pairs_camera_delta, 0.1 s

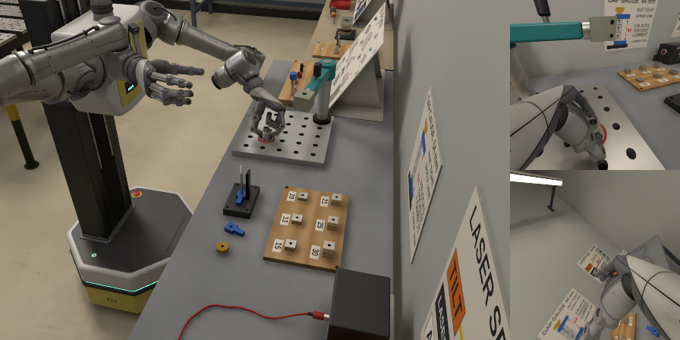R -136 -200 994, 99 9 -7, -11 53 -84, 104, tips 9 -10 133, 25 112 135, 7 113 135, -11 113 131. L 37 -102 1370, -12 99 10, -97 -14 20, 11, tips 16 -29 122, 20 -63 123, 7 -47 70, -11 -45 62. Base. Camera 1621, 0 -80 -60

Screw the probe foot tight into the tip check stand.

R: position x=+0 y=-1 z=+0 rotation rx=-0.1 ry=+0.0 rz=+0.0 | L: position x=+2 y=-2 z=+3 rotation rx=-0.4 ry=+8.3 rz=+5.6 grip=-11 thumb thumb_x=+3 thumb_y=-25 thumb_z=-9 index index_x=+3 index_y=+22 index_z=-13 middle middle_x=+0 middle_y=-1 middle_z=-2 ring ring_x=+0 ring_y=+0 ring_z=-1 | base forward=+0 left=+0 turn_left=+0.0
